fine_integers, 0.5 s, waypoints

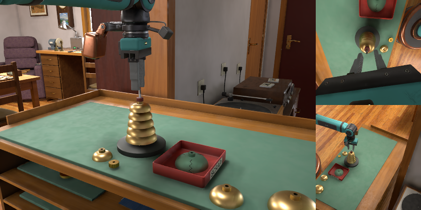R 730 36 194, 0 0 -100, -97 -23 0, 33. Camera 137 -337 341, 85 45 -28, 47 -89 -1
72976,3619,19423,24591,-19531,-42,3261

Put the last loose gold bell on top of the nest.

65060,8222,14183,24582,-19524,-47,3261
